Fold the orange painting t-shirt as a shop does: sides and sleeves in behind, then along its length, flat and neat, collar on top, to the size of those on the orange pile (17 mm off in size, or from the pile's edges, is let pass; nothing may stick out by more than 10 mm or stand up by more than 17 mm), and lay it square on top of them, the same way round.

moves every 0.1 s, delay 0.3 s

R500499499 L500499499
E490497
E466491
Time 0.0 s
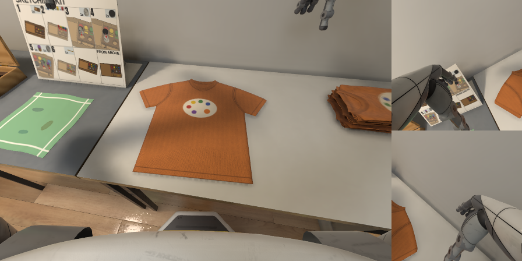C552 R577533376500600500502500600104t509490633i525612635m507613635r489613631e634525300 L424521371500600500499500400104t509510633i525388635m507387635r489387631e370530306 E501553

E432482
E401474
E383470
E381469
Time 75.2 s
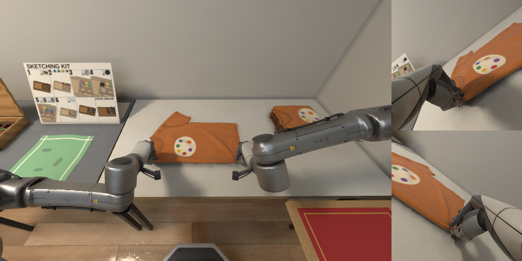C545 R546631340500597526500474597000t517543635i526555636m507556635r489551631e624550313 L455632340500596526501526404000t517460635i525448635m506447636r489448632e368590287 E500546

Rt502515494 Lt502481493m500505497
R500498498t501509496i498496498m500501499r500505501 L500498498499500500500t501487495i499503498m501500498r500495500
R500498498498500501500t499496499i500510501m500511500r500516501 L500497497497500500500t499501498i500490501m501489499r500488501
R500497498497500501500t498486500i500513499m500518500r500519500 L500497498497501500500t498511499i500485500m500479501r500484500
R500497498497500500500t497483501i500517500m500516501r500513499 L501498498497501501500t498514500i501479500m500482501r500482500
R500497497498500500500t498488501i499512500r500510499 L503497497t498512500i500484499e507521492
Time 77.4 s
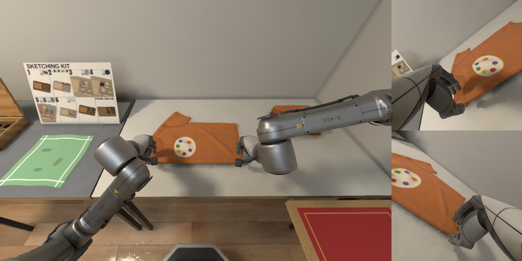C545 R546623338500600508500492600031t515527635i525574635m506574635r489575631e625536311 L455623338501600507500507400032t515473634i525425635m507425635r489425632e408635270 E500546

R499495522 L500495522e501491519
R498497521 L500498521e501493513
R499499520 L500499521e500495511
R499499521 L500499522
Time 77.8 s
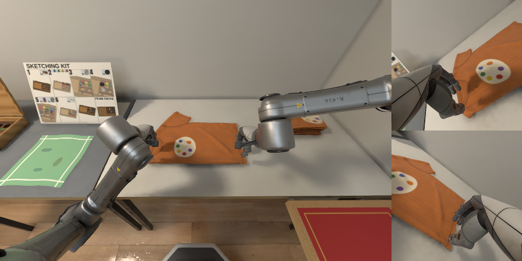C545 R546618346500600502500498600031t515527635i525574635m506574635r489575631e625532310 L455618347499600500500500400032t515473634i525425635m507425635r489425632e410630281 E500546

R499500522 L500500522
R498500522 L501500523
R498500521 L501500522
R498499521 L500499521
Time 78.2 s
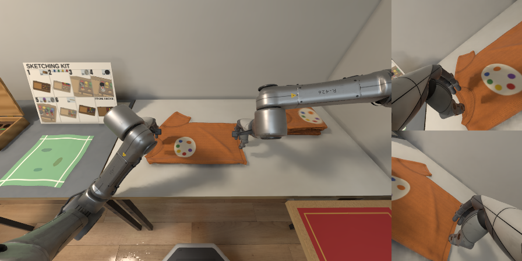C545 R545618355500600501500499600031t515527635i525574635m506574635r489575631e624532311 L455618355499600500500500400032t515473634i525425635m507425635r489425632e410628286 E500546

R499499520 L500500521
R499501519 L500503521
R500504518 L500506519
R500507516 L500507517
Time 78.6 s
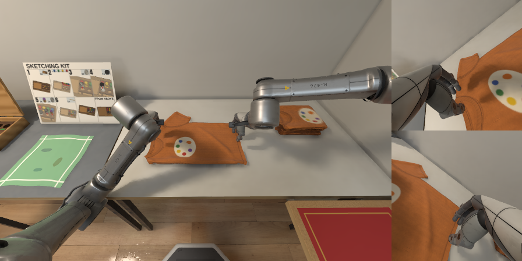C545 R545619366500600501500499600031t515527635i525574635m506574635r489575631e621533314 L456619367499600500500500400032t515473634i525425635m507425635r489425632e412624292 E500546

R500508514 L500508515
R499509511 L499509512
R500508509 L499508510
R500506507 L500506508
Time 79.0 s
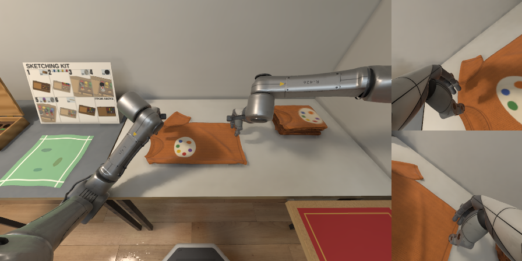C545 R545621374500600501500499600031t515527635i525574635m506574635r489575631e619535316 L456622375499600500500500400032t515473634i525425635m507425635r489425632e413623294 E500546

R500505505 L500504505
R500504503 L500503503
R499502502 L499502502
hold
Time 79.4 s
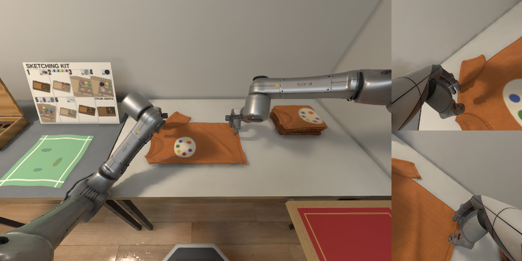C545 R545625378500600501500499600031t515527635i525574635m506574635r489575631e617538317 L456625380499600500500500400032t515473634i525425635m507425635r489425632e413623295 E500546

hold
hold
Le489494503
L501499499e470481508
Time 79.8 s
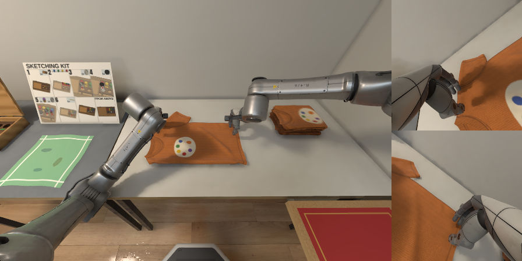C545 R545626379500600502500498600031t515527635i525574635m506574635r489575631e617538318 L456626381499600500500500400032t515473634i525425635m507425635r489425632e413623295 E500546

R500499499 Le458469512
Le456462513
L499498499500500499500e459458513
Le464455513
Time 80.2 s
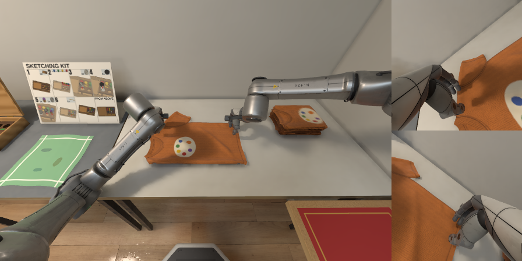C545 R545626379500600502500498600031t515527635i525574635m506574635r489575631e617538318 L456626381499600501500501400032t515473634i525425635m507425635r489425632e402615297 E500546

Le469452514
Le474451514
Le479451513
Le484449513
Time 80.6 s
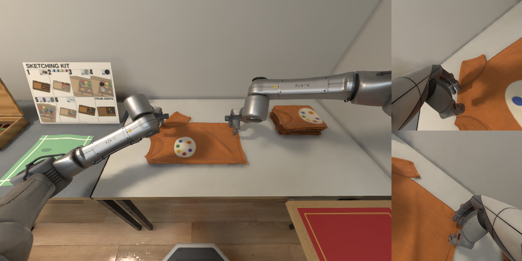C545 R545626379500600502500498600031t515527635i525574635m506574635r489575631e617538318 L456626381499600501500501400032t515473634i525425635m507425635r489425632e386596303 E500546

Le489450513
Le494455512
Le497473507
hold
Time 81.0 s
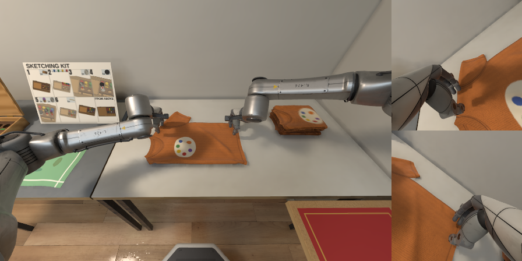C545 R545626379500600502500498600031t515527635i525574635m506574635r489575631e617538318 L456626381499600501500501400032t515473634i525425635m507425635r489425632e379575309 E500546

hold
L500499499
hold
R500500499 L500500499
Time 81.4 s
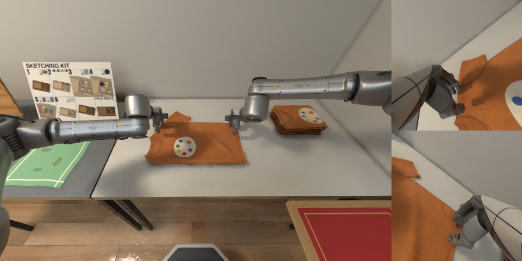C545 R545626379500600502500498600031t515527635i525574635m506574635r489575631e617538318 L456626381500600501500501400032t515473634i525425635m507425635r489425632e378567310 E500546

R500502499 L500502499
R500504499 L499504498
R501507499 L499507498
R501509499 L499508498
R501509499 L499509497501500499500
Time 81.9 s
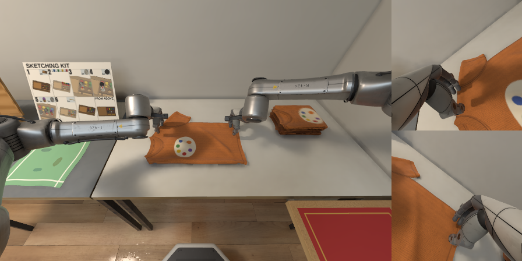C545 R545627379500600502500498600031t515527635i525574635m506574635r489575631e617539318 L456627381500600501500501400032t515473634i525425635m507425635r489425632e378568310 E500546

R501508499 L499508497
R500506499 L499506498
R500503499 L500503499
L500501499
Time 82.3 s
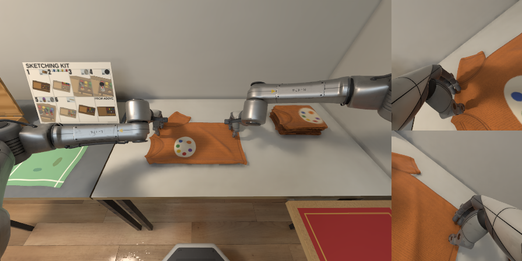C545 R545631379500600502500498600031t515527635i525574635m506574635r489575631e617541318 L455631380500600501500501400032t515473634i525425635m507425635r489425632e377571309 E500546

hold
hold
hold
R500500499
R500502499 L500500499
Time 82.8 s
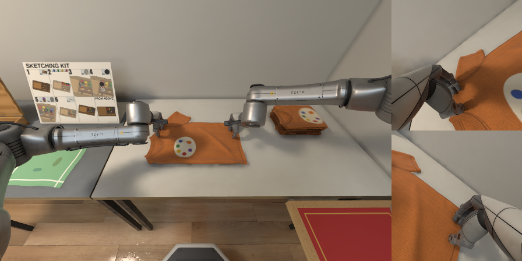C545 R545632379500600502500498600031t515527635i525574635m506574635r489575631e616542318 L455632380500600501500501400032t515473634i525425635m507425635r489425632e377572308 E500546

R500503499
R500502499 L500501499
R500502499
hold
hold
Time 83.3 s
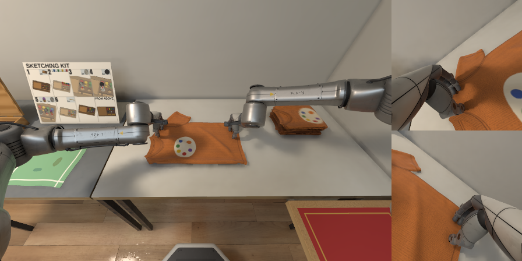C545 R545633379500600502500498600032t515527634i525574635m506574635r489575631e616543319 L455633380500600501500501400032t515473634i525425635m507425635r489425632e378572308 E500546

Rt500501499 L500500500
L500501499
R500502499
Rt500501500m500501500
R500502499t500500501r500499500
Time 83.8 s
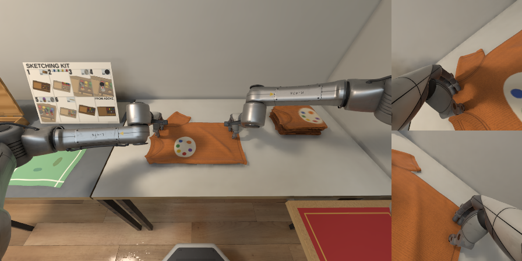C545 R545633379500600502500498600031t515527634i525574635m506574635r489575631e616543319 L455633380501600501500501400032t515473634i525425635m507425635r489425632e378572308 E500546

Rt500505500i500497500m500499500r500496500
Rt501511498i500494499m500496499r500494500
Rt501512497i499493498r500494500 L501500500
Rt500506499i500496499m500497500r500495500
Rt499499500i500499500
Rt499496501i500501501
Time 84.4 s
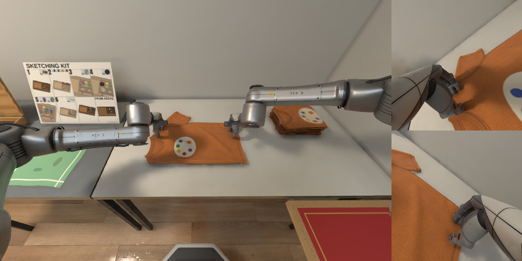C545 R545633379500600502500498600025t515531634i525572635m506572635r489571631e616543319 L455633380501600501500501400031t515473634i525425635m507425635r489425632e378572308 E500546

Rt499498501i500500501m500499501r500499500 Lt500498500i500502500m500501500r500503500
R500502498t500504500i500497500m500498500r500499500 L500500499t501494500i500505500m500505500r500506500
Rt500509498i500495499m500496499r500498500 L500501499r500506500
Rt500509497i500494498m500496499r500498500 Lt501495500i500505500m500505500r500506500
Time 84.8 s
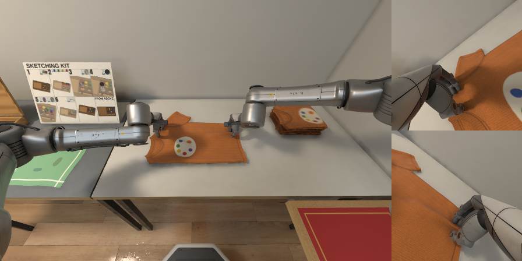C545 R545633379500600502500498600017t516535633i524568634m506569634r489566631e616543319 L455633380500600501500501400031t515473634i525425635m507425635r489425632e378572309 E500546

Rt500507498i500495499m500497500r500497500 Lt501495500i500505500m500505500r500506500
R501502499t499504499m500498500 Li500505500m500505500r500506500
R501502499t499503500 Lt501495500i500505500m500505500r500506499
R500503498t499503499i499497499m500498500r500498500 Lt501495500i500505500m500505500r500506499
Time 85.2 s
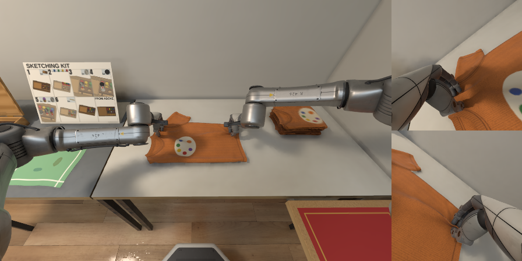C545 R545634379500600502500498600004t518544631i524562633m506564634r489564631e616543319 L455633380501600501500501400019t516467634i525432636m507432635r489434632e378573309 E500546

Rt499503499 Lt501495500i500506500m500505500r500506500
Rt499503499m500498500 L500502500t501495500i499506500m500505500
R501503499t499503499r500499500 Lt501495500i499506500m500505500r500505500
Rt499504499 L500501499t501494500i500507500m500505500r500506500
